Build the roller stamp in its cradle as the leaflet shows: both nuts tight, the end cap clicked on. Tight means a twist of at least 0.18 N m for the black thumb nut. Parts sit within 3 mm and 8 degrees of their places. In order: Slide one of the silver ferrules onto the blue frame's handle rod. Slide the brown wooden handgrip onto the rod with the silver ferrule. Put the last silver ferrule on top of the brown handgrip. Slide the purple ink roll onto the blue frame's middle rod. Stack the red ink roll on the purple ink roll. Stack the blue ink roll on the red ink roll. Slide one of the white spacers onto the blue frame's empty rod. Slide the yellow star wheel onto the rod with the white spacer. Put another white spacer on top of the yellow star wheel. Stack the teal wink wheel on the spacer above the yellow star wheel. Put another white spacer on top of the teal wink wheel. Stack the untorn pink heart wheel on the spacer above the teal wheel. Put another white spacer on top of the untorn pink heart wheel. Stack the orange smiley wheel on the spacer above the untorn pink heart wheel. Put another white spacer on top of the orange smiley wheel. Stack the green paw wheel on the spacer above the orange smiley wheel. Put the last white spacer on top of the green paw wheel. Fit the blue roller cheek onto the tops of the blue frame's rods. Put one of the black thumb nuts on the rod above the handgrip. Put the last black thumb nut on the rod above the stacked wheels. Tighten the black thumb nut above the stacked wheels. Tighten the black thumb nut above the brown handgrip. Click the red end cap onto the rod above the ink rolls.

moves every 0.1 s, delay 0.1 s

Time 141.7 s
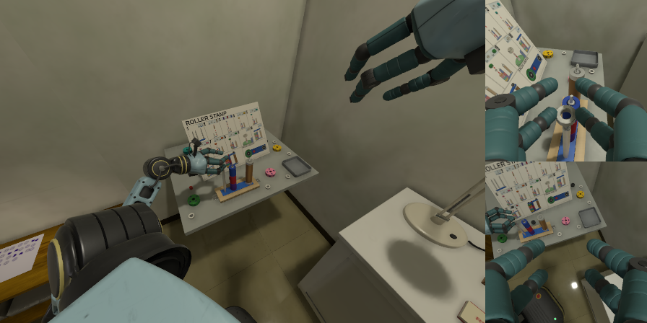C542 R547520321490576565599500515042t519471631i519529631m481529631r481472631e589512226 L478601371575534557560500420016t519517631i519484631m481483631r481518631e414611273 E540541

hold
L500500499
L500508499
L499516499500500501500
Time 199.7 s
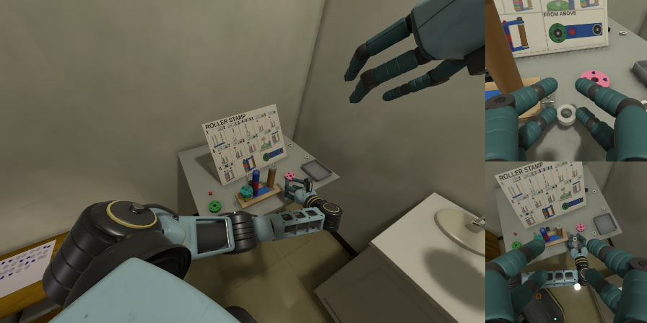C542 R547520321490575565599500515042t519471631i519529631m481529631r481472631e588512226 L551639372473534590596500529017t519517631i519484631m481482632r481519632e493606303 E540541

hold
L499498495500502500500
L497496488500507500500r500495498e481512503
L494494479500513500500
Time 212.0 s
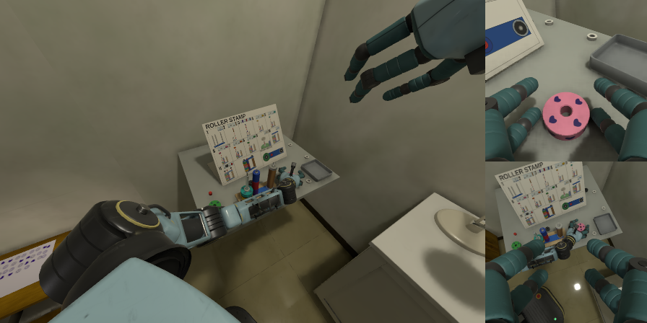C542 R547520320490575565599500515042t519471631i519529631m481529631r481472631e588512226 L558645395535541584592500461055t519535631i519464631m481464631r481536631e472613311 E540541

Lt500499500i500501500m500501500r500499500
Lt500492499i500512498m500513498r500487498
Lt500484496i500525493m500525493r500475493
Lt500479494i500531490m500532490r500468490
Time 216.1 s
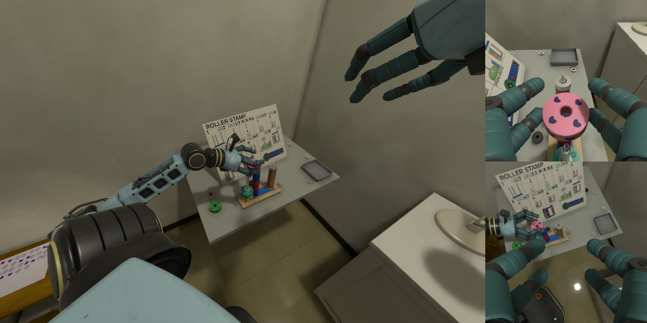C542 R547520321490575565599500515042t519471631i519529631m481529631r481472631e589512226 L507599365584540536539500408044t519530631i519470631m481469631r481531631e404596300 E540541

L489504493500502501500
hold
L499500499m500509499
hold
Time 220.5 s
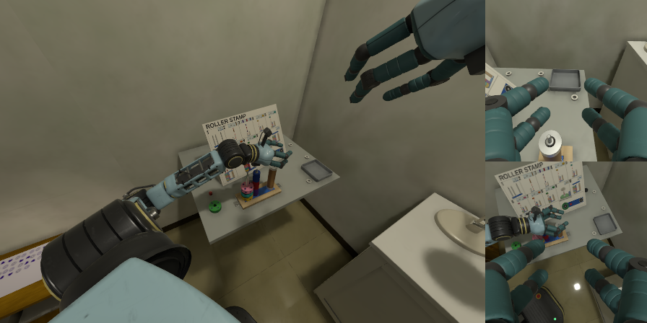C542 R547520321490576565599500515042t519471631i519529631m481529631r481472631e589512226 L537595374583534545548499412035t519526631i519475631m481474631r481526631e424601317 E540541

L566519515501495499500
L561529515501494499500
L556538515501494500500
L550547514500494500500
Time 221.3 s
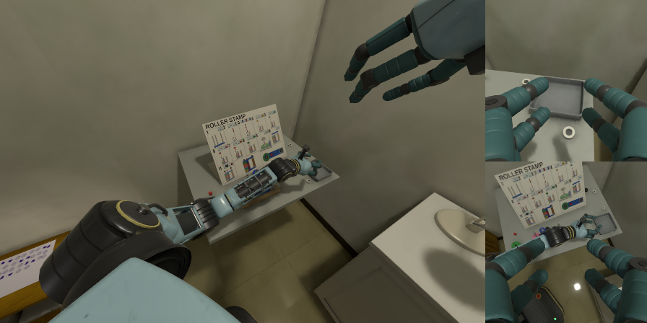C542 R547520320490576565599500515042t519471631i519529631m481529631r481472631e588512226 L574621386577533555559500419035t519526631i519474631m481474631r481526631e465611316 E540541

L515546505e525495496
L508528501500499501500e517497497
L504514499
hold
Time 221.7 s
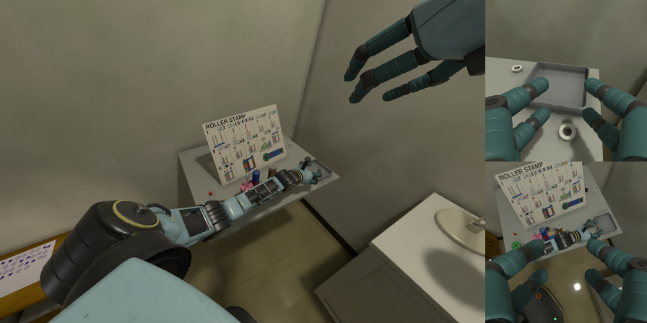C542 R547520320490576565599500515042t519471631i519529631m481529631r481472631e588512226 L579635388575534557560500420035t519526631i519474631m481474631r481526631e474610314 E540541

hold
hold
L500508499
L500516498
L500522498
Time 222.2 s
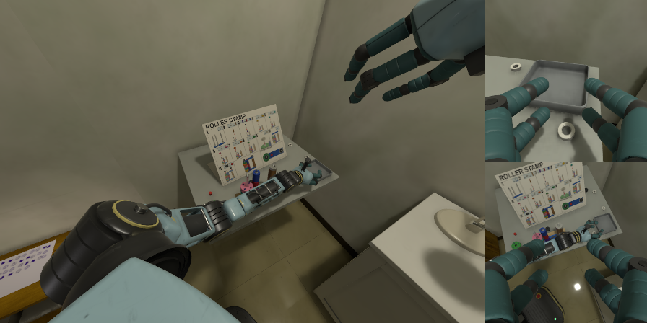C542 R547520320490575565599500515042t519471631i519529631m481529631r481472631e588512226 L579636388575534557560500420035t519526631i519474631m481474631r481526631e475610313 E540541

L500522498
L499520499
L499517498
L499511499
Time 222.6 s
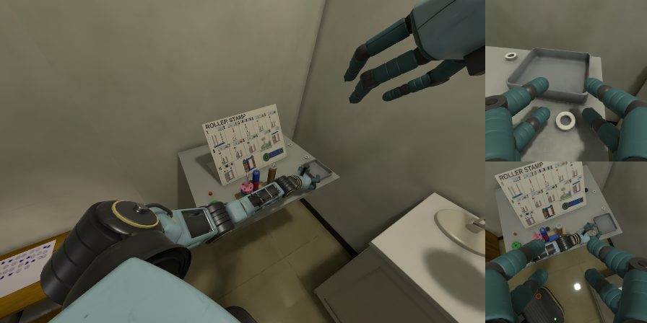C542 R547520320490575565599500515042t519471631i519529631m481529631r481472631e588512226 L579644388575534557560500420035t519526631i519474631m481474631r481526631e477610312 E540541

hold
L499502499
Lt500495500i500506499m500506499r500496500
hold
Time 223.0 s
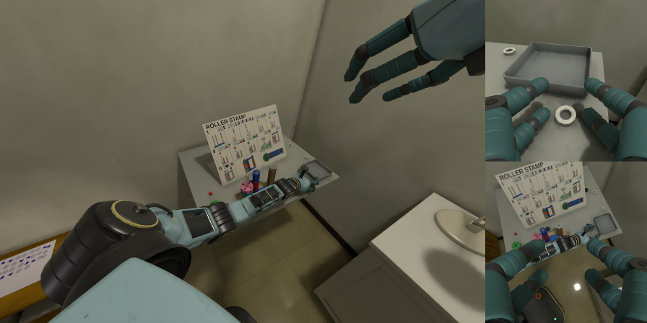C542 R547520321490575565599500515042t519471631i519529631m481529631r481472631e589512226 L579647388575534557560500420035t519526631i519474631m481474631r481526631e478610313 E540541

Li500506500m500506500
Lt500495500i500505500m500505500r500495500
Li500504500m500505500r500495500
Lt500496500m500506500r500495500
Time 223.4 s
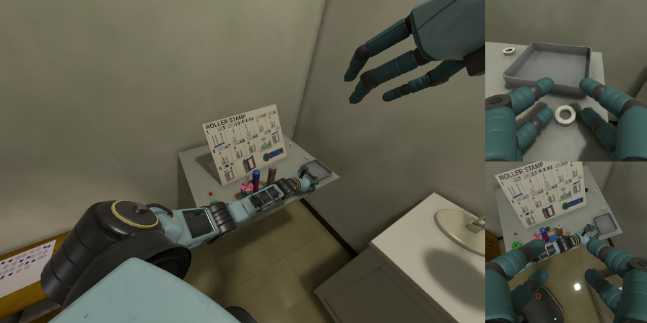C542 R547520321490575565599500515042t519471631i519529631m481529631r481472631e589512226 L579647388575534557560500420024t519520631i519481631m481478631r481525631e478610313 E540541

Lr500494500
hold
L500501499t500499500i500502500m500504499r500496499
L500494499t500495498i500509497m500510496r500491497
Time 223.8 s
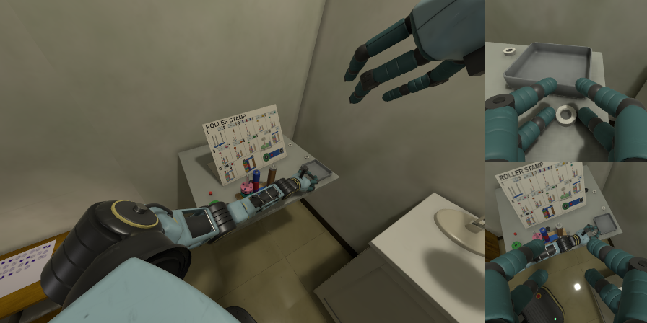C542 R547520321490575565599500515042t519471631i519529631m481529631r481472631e589512226 L579646388575534557560500420017t519517631i519483631m481480632r481521632e478610313 E540541

L500486499t500500501i500500501m500503499r500496499
L499478500t500501501i500498501r500496500
L499476499
L499483499t500501500r500496500
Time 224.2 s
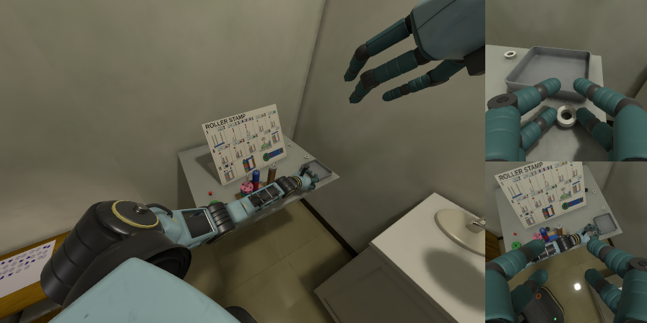C542 R547520321490576565599501515042t519471631i519529631m481529631r481472631e588512226 L579643388575534557560500420014t519516631i519486631m481482631r481519631e477610312 E540541

Li500499500m500502500
L500497499
Lm500503499r500496499
Lm500504499
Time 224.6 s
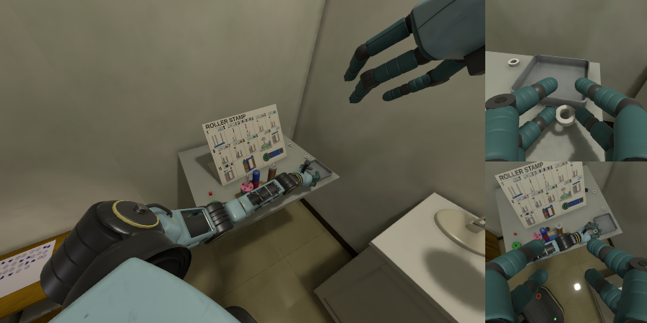C542 R547520320490575565599500515042t519471631i519529631m481529631r481472631e588512226 L579639388575534557560500420017t519516631i519484631m481481632r481518632e476610313 E540541

L499497497
L496487493500499500500m500505499
L492474487500498500500e488509493
L486460479
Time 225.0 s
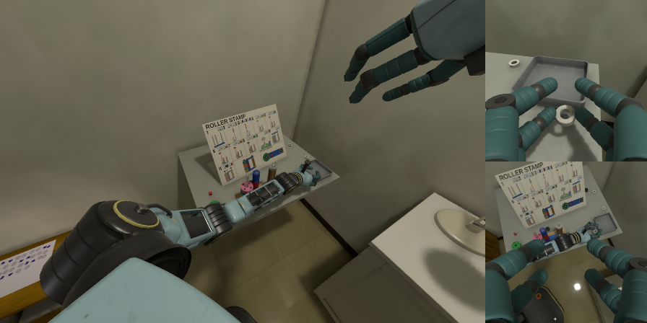C542 R547520320490576565599500515042t519471631i519529631m481529631r481472631e588512226 L579637387575534557561500420017t519516631i519483631m481482632r481517632e475611312 E540541

L481451475m500505498r500496498
L476447473500502500500
L473446472500506500500m500506498r500495498
L468448473500510500500
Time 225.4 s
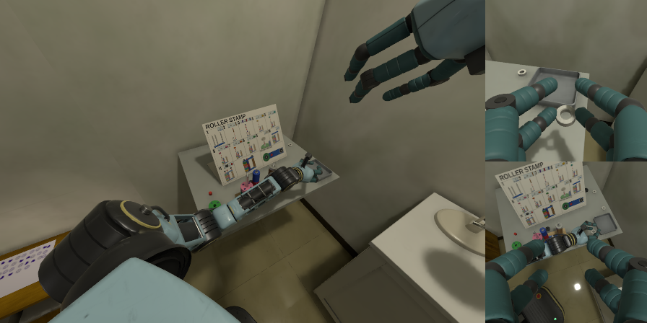C542 R547520320490575565599500515042t519471631i519529631m481529631r481472631e588512226 L572621379575534557561500421017t519516631i519483631m481482631r481518631e467615309 E540541

L464451473500514499500e450490521
L457457475500516500500m500506498e441483524
L451463476500517500500e434476522
L445471479500516500500
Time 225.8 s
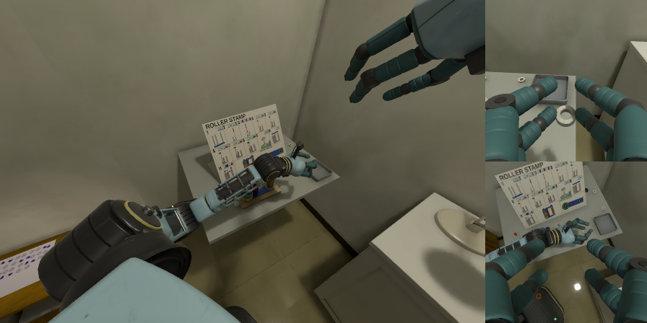C542 R547520321490575565599500515042t519471631i519529631m481529631r481472631e588512226 L559605370582534545548500412017t519517631i519483631m481482631r481517631e451613314 E540541

L441479481500515500500
L438486485500514500500m500506498r500494499
L436492488500512500500m500507498
L436497490500510500500e433454483
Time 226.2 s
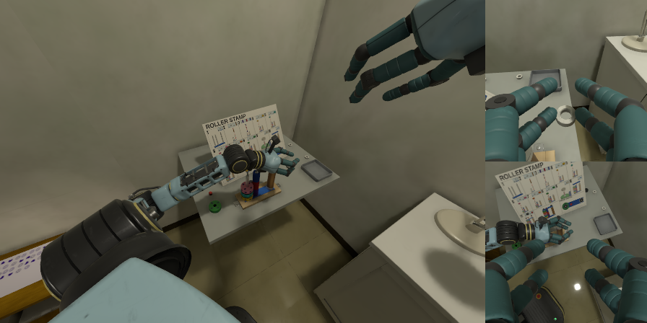C542 R547520321490575565599500515042t519471631i519529631m481529631r481472631e589512226 L539598364589534531533500406017t519517631i519483631m481483631r481518631e426603317 E540541

L437501492500509500500r500494498e447469471
L438504496500509500500r500493498e464491461
L438507499500510500500e479508457
L445508501500510500500
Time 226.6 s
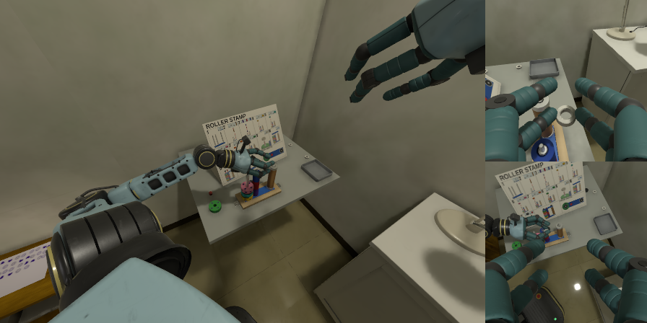C542 R547520321490575565599500515042t519471631i519529631m481529631r481472631e589512226 L517599362591534521523500403017t519517631i519483631m481483631r481517632e406591308 E540541

L456507501500510500500
L473504500500507500500r500493497
L488502500
Lm500508497
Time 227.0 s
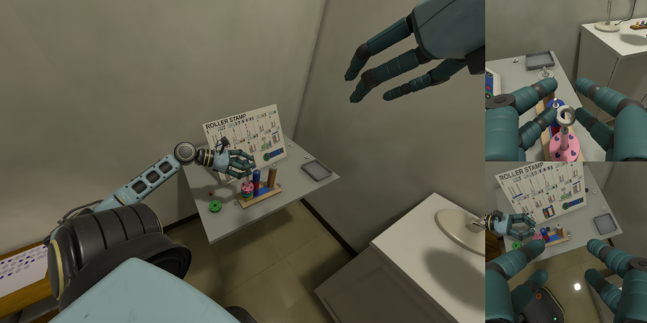C542 R547520321490576565599500515042t519471631i519529631m481529631r481472631e589512226 L503601363593534512513500401017t519517631i519483631m481483631r481517631e404596298 E540541

hold
Lr500493498
L499500499
L499507499r500492498
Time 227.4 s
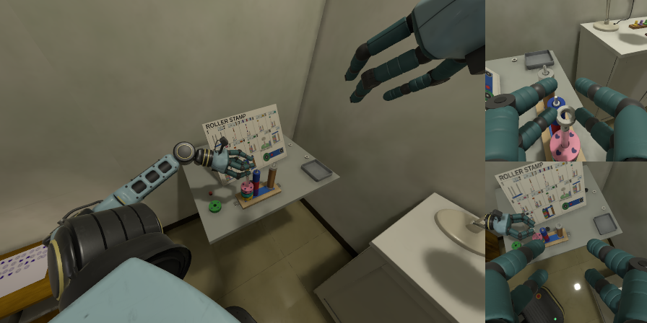C542 R547520321490576565599500515042t519471631i519529631m481529631r481472631e589512226 L503601363593534512512500401017t519517631i519483631m481483631r481517631e404596298 E540541

L499515499
L500522499
L500525499
L500528498
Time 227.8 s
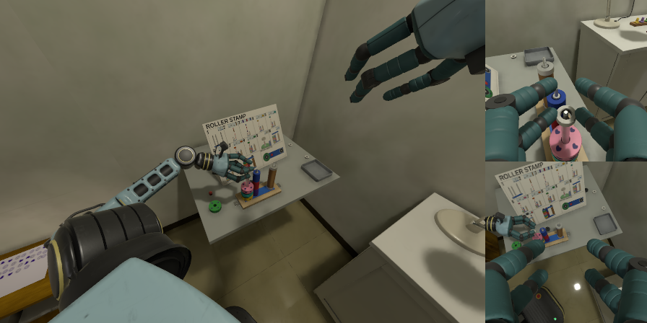C542 R547520321490576565599500515042t519471631i519529631m481529631r481472631e589512226 L502607363593534512512500401017t519517631i519483631m481483631r481517631e404597297 E540541

L499531498r500491497
L499534498
L499535499t500506500i500494500m500502498r500497498
L500525499t500508500i500493500m500499498r500500498
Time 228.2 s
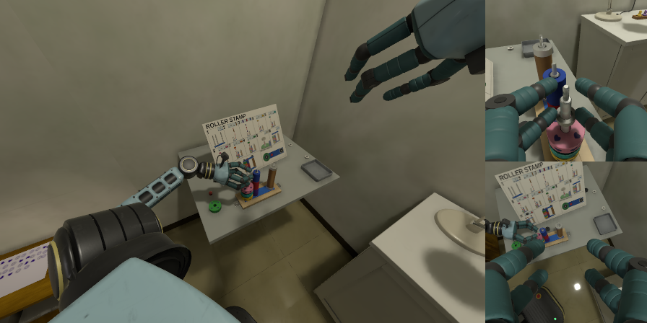C542 R547520321490576565599500515042t519471631i519529631m481529631r481472631e589512226 L502618363593534512512500401017t519517631i519483631m481483631r481517631e406601294 E540541

Li500493500m500499499r500502498
Lt500503500m500498499r500502499
Lm500497500r500503499
Lm500496501r500504501
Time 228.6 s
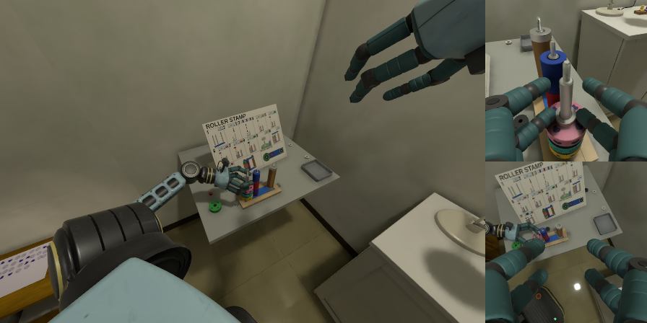C542 R547520321490576565599500515042t519471631i519529631m481529631r481472631e589512226 L502623363593534512512500401032t519524631i519476631m481481630r481519630e408603293 E540541

Lm500496501r500504501
hold
Lr500502501
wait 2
L490494497
L481486496
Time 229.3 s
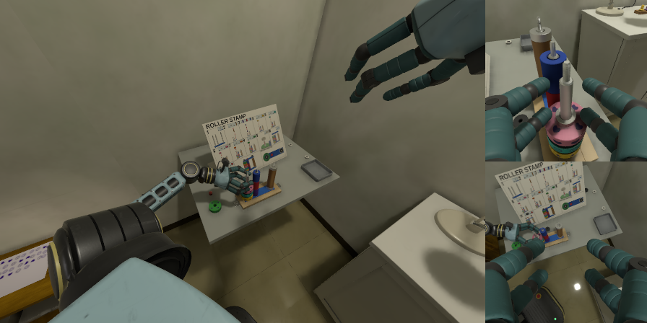C542 R547520321490576565599500515042t519471631i519529631m481529631r481472631e589512226 L502623363593534512512500401032t519524631i519476631m481477631r481524631e408603293 E540541

L475471495e486487490
L477458495
L487446495
L500442496
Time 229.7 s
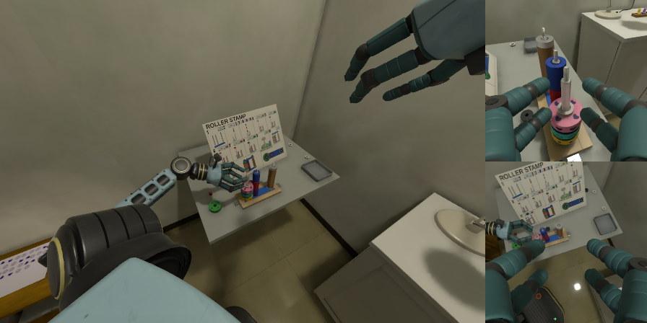C542 R547520321490575565599500515042t519471631i519529631m481529631r481472631e589512226 L495615362593534512513500401032t519524631i519476631m481476631r481524631e404600290 E540541

L514443495
L524449492
L534459488e497481527
L542469485
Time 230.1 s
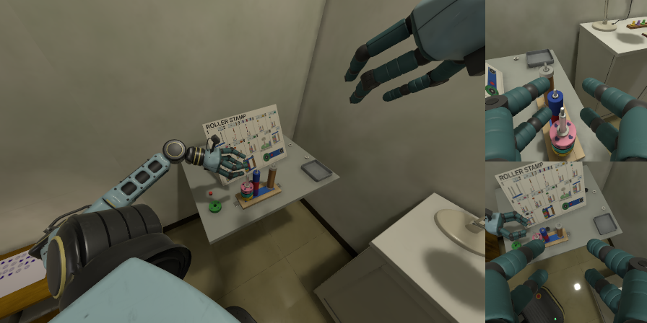C542 R548520321490576565599500515042t519471631i519529631m481529631r481472631e589512226 L498596361593535512513500401032t519524631i519476631m481476631r481524631e401595295 E540541

L550484481
L552497479
L546505480
L536508483e504477526
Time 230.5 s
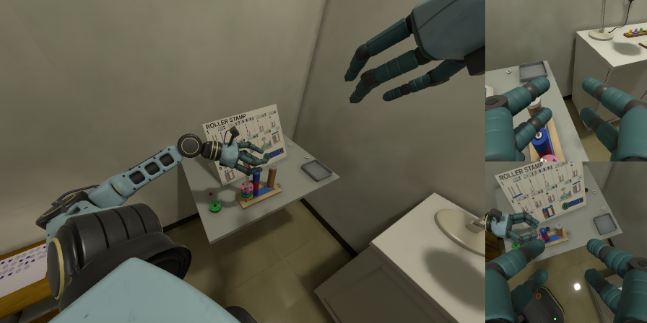C542 R547520321490576565599500515042t519471631i519529631m481529631r481472631e589512226 L514589355593535512512500401032t519524631i519476631m481476631r481524631e401587306 E540541

L521507488e503483517
hold
hold
hold
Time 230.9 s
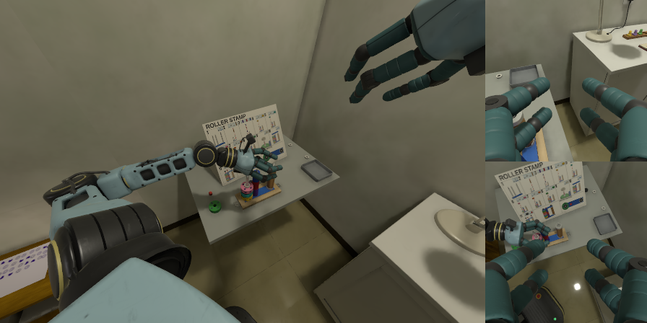C542 R547520321490576565599500515042t519471631i519529631m481529631r481472631e589512226 L523592351593535512512500401032t519524631i519476631m481476631r481524631e402580313 E540541

hold
hold
B503501506
B509502517
B516503530
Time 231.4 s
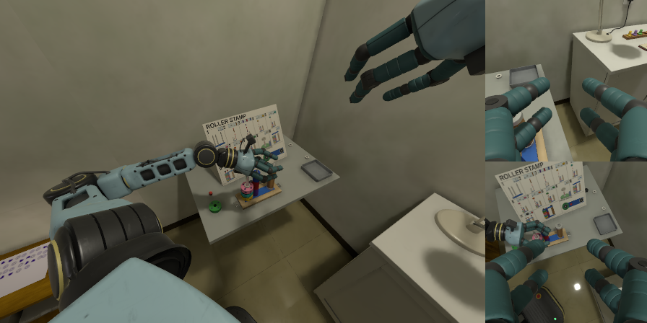C542 R547520321490575565599500515042t519471631i519529631m481529631r481472631e589512227 L523592351593534512512500401032t519524631i519476631m481476631r481524631e402580313 E540541

B522505541
B527507551
B532508560
B535509568
